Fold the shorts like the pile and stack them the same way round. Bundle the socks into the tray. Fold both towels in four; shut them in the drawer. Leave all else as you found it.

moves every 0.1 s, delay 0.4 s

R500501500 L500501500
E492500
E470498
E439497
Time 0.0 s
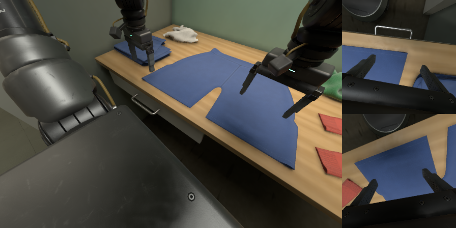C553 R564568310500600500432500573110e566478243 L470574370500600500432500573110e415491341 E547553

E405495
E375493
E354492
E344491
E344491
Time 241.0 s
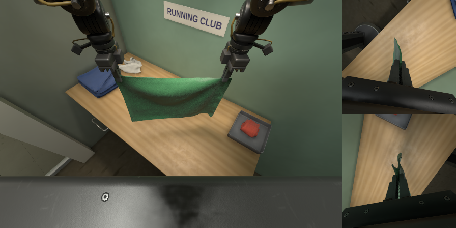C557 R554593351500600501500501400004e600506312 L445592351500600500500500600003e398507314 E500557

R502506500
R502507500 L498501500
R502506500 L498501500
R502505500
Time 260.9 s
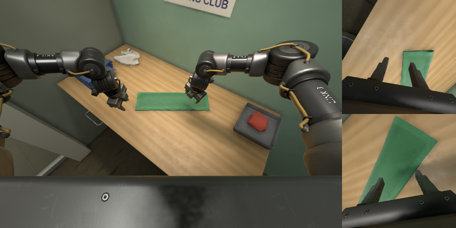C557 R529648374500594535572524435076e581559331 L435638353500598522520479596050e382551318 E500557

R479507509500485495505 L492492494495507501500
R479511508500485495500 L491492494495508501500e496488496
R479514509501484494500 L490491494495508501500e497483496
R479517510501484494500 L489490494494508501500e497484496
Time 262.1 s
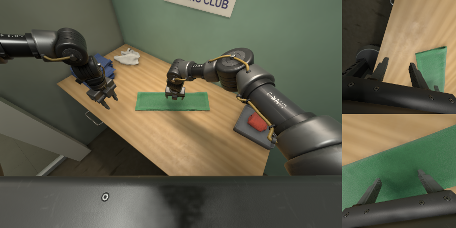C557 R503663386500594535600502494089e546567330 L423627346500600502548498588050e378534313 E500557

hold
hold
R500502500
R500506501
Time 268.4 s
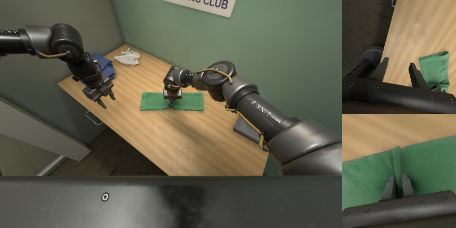C557 R502670389500594535600500500013e539574327 L422625346500600500550500587050e377533313 E500557

hold
hold
hold
hold
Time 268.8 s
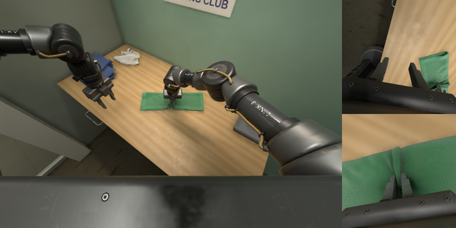C557 R502670389500594535600500500013e539573327 L422625346500600500550500587050e377533312 E500557

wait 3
R500499499
R499492499499501500500e505496501
R499482499e508490504
R500474499499500500500
R500469500499500500500
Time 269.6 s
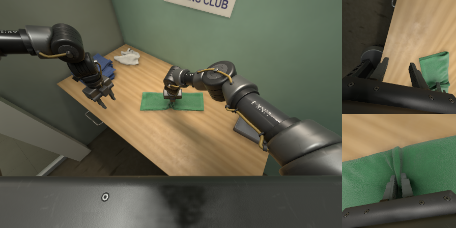C557 R502670388500593536600500500013e540573328 L422625346500600500550500587050e377533312 E500557

R500469499
R500470499
R501471500499500500500
R501470500
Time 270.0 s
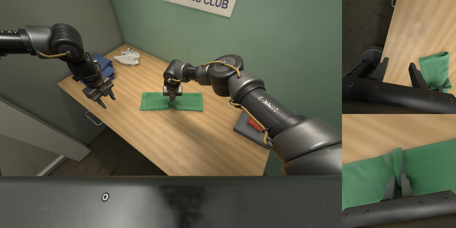C557 R501660388500594535600500500012e543567329 L422625346500600500550500587050e377533312 E500557

R501470500
R502467500
R502467500
R503465500
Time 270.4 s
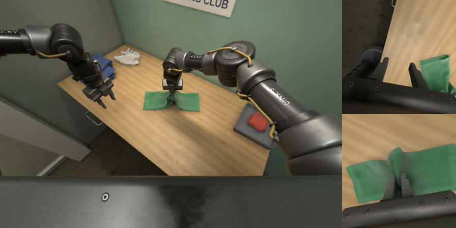C557 R501648388500594534600500499012e546558331 L422625346500600500550500587050e377533312 E500557

R504466500
R505468500
R506471500
R506477500500499500500
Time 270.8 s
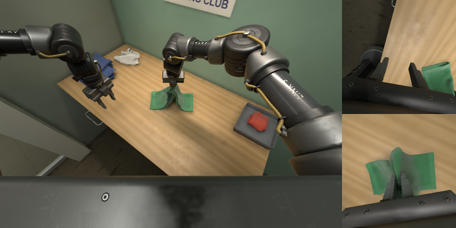C557 R502634388500594534600500499012e549549332 L422625346500600500550500587050e377533312 E500557

R507482500500497499500
R508487500501492499500
R509489501502487499500
R512491501503485499500
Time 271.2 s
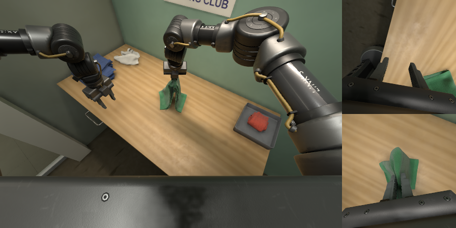C557 R504622388500594534600501500012e553541332 L422625346500600500550500587050e377533312 E500557

R514491502503485499500
R515491502503485499500e527489498
R516492502503485499500e528489497
R517493502503484499500e528491497
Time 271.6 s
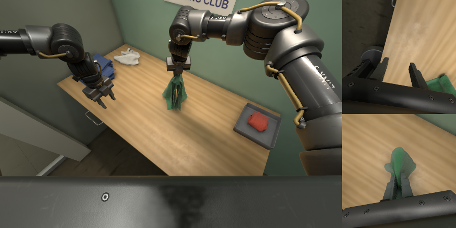C557 R508617388496593536599499515012e560537332 L422625346500600500550500587050e377533312 E500557

R518495502503484500500e529495497
R519496502503484500500
R519496502503485499500
R518497502503485499500
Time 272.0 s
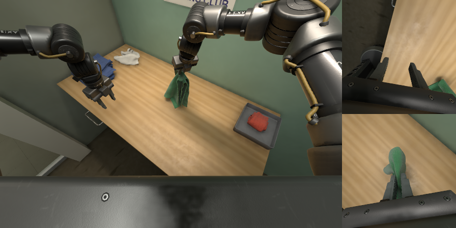C557 R514613389489592538594496535012e571533331 L422625346500600500550500587050e377533312 E500557

R517498502503485499500
R516499502503485499500
R515500501503485498500
R515501501503485497500
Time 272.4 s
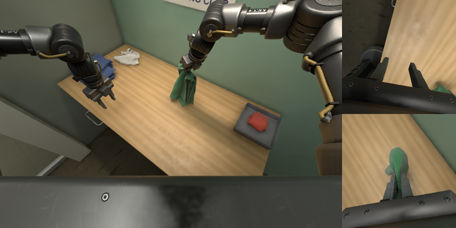C557 R521612390482590539584493554012e582531329 L422625346500600500550500587050e377533312 E500557

R515501501504485496500
R515501501504486496500
R515501501504486496500
R515500502504486496500
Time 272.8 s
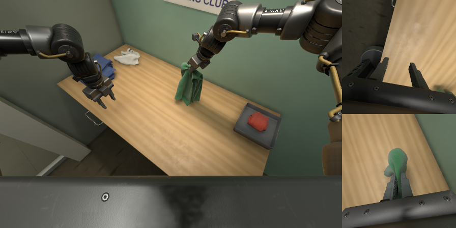C557 R528611391476589538570489570011e590531327 L422625346500600500550500587050e377533312 E500557

R516500502504486496500
R515500501504485496500
R515501501504485497500
R515501501504485497500
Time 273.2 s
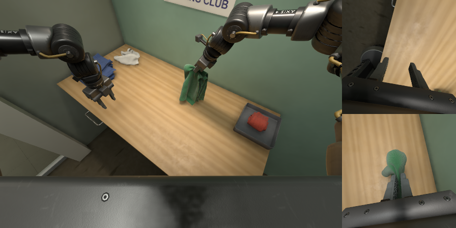C557 R534611391474589538554481582010e595530325 L422625346500600500550500587050e377533312 E500557

R515501501504486496500
R515500501504486496500
R515500501504485496500
R515500501504485496500
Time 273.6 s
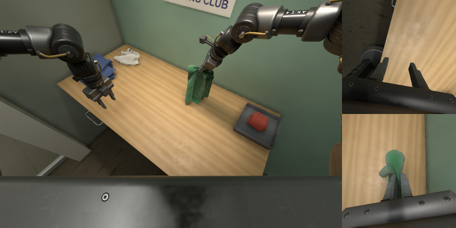C557 R540611392470588537535474590010e601530323 L422625346500600500550500587050e377533312 E500557

R514500501504486496500
R512501501503488497500e505496496
R509501501503491498500e503495497
R504501500502495499500e502499499
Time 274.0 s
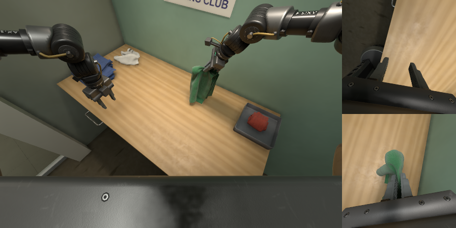C557 R546611393468588536514467593010e604529321 L422625346500600500550500587050e377533312 E500557

Re501500500
hold
hold
hold
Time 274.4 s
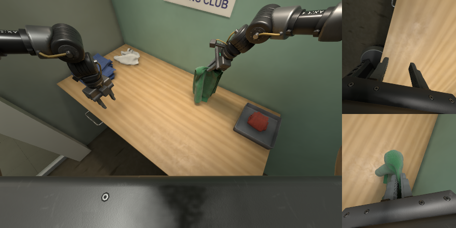C557 R550611393466587535501463593010e606528319 L422625346500600500550500587050e377533312 E500557

hold
hold
hold
hold
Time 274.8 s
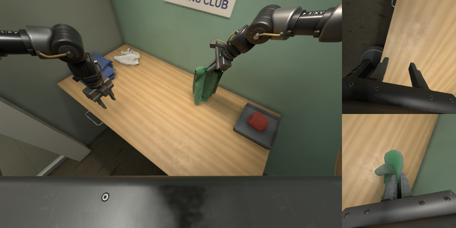C557 R550611393466587535501463593010e606528319 L422626346500600500550500587050e377533312 E500557

hold
hold
hold
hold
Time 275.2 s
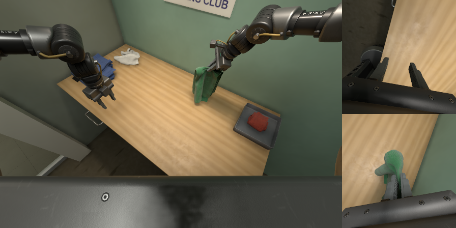C557 R550611393466587535501463593010e606528319 L422626346500600500550500587050e377533312 E500557

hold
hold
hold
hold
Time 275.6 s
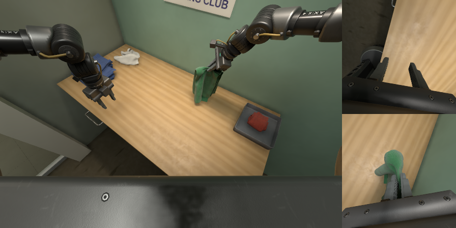C557 R550611393466587535501463593010e606528319 L422626346500600500550500587050e377533312 E500557

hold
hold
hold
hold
